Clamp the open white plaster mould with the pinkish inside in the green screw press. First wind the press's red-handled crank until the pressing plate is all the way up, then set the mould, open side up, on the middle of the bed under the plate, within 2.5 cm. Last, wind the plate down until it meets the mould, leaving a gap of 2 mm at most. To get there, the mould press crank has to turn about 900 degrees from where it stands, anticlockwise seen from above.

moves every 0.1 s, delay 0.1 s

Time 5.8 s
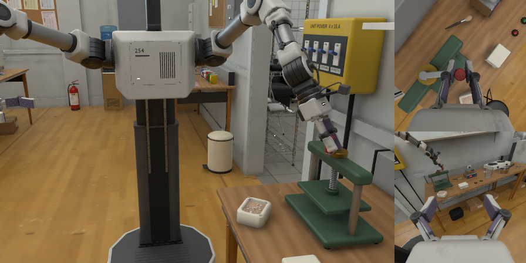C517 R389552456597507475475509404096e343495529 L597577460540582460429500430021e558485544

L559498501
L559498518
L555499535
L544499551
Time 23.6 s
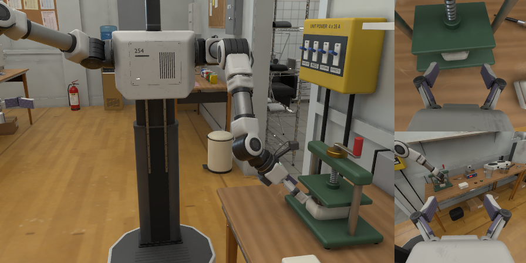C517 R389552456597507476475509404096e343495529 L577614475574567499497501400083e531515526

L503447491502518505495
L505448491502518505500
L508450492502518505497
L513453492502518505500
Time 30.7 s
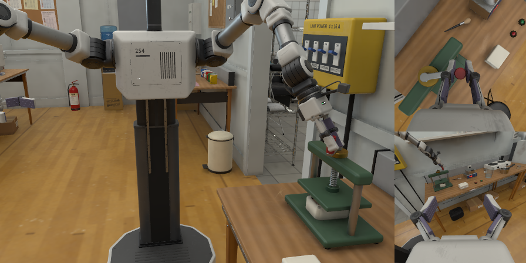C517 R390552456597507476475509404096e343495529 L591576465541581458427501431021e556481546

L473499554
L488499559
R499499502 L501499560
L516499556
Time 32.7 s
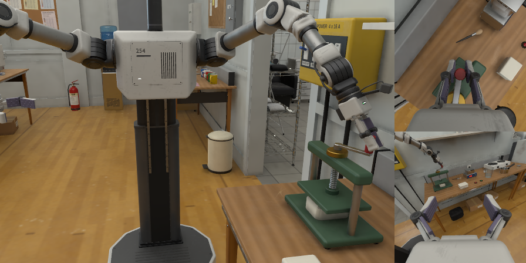C517 R390552456597508475475509404096e343495529 L614576460541581458427501431021e567490547

R500498503 L439499501
L443499517
L448499529
L455499542
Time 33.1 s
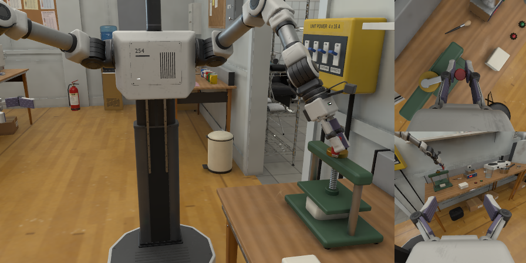C517 R390552456597507476475509404096e343495529 L594576462541581458428501431021e557483545

R499499502 L466499550
L479499557
L492499560
R499499502 L507500559
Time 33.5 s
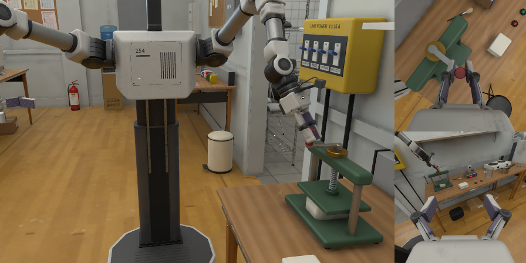C517 R390552456597507476475509404096e343495529 L583576482541580457427500431021e555471553

L521500556
L535500549
L546500537
L554500524
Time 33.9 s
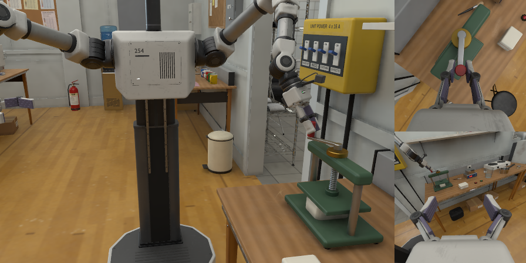C517 R389552456597507476475509404096e343495529 L593576501540581457427499432021e575469571

R501499502 L558500508
L559500492
L554500479
L546500467
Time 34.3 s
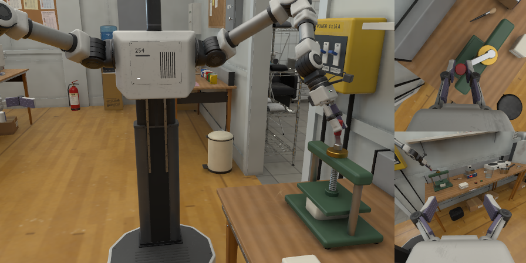C517 R390552456597507475475509404096e343495528 L618576501539582458427499431021e592480584

L536500458
L525500449
L511500444
L495499441
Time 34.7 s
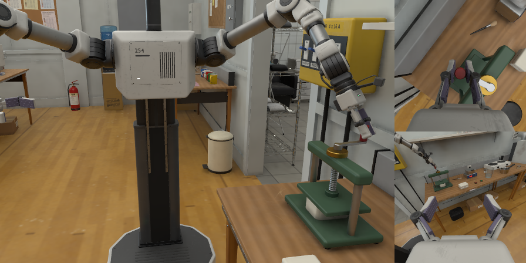C517 R390552456597507475475509404096e344495528 L629576483539582459428500431021e584485565

R500499500 L479499443
R498499501 L461499451
L449499463
L450499480
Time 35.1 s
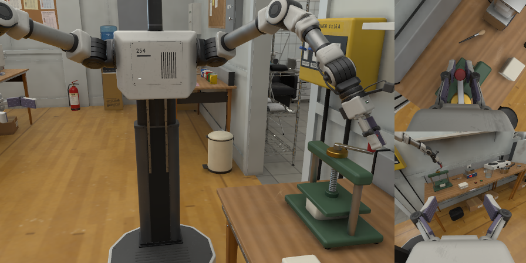C517 R390552456597508475475509404096e343495529 L618576462540581458428501431021e569490548

R498499503 L462499494
L479499502
hold
R501498502 L497499504
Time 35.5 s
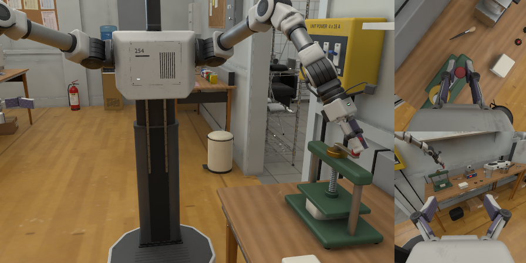C517 R389552456597507475475509404096e343495529 L608576459541581458428501431021e564489546

L497499504
L497499504500500501525
hold
hold
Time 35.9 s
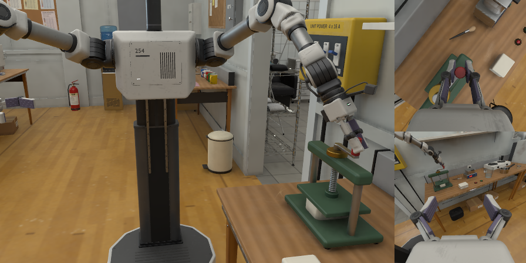C517 R390552456597507476475509404096e343495529 L608576460540581458428500431032e564488546

hold
L499499501
L497494503
R501499501 L494486507
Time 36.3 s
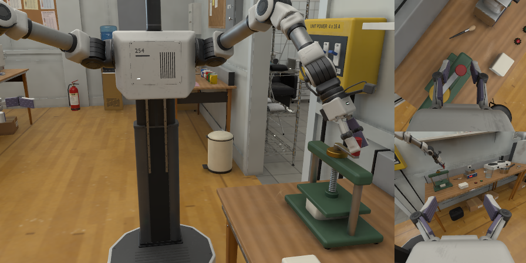C517 R390552456597507475475509404096e343495529 L607576460540582458428500431046e564488546

L488474513
R500498503 L483465517500500500517
L477461517
L474462515500499500520
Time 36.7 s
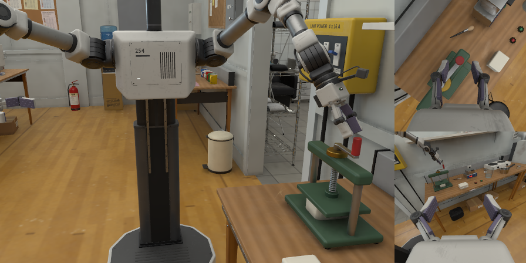C517 R390552456597507475475509404096e343495529 L601563465540581458428500431063e561475553

L478471511
L485481507
L493491503
L498497502
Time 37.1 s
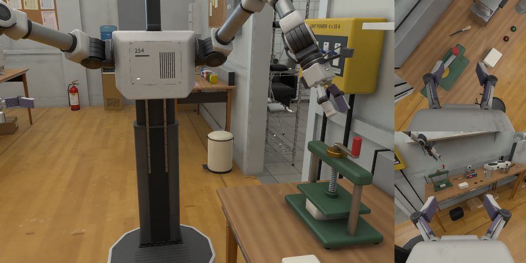C517 R389552456597507476475509404096e343495528 L594554468541581458428500430070e557468557

hold
hold
hold
hold
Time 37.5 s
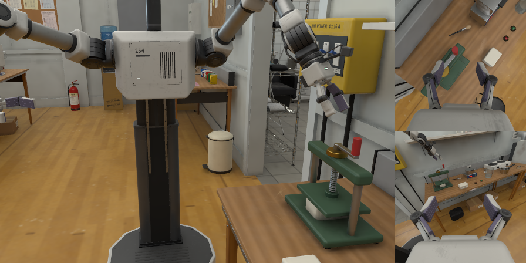C517 R390552456597507475475509404096e343495529 L594554468541581458428500430070e557468557

hold
hold
hold
hold
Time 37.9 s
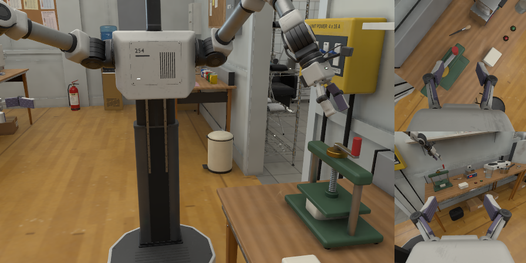C517 R390552456597507475475509404096e343495529 L594554468541581458428500430070e557468557

hold
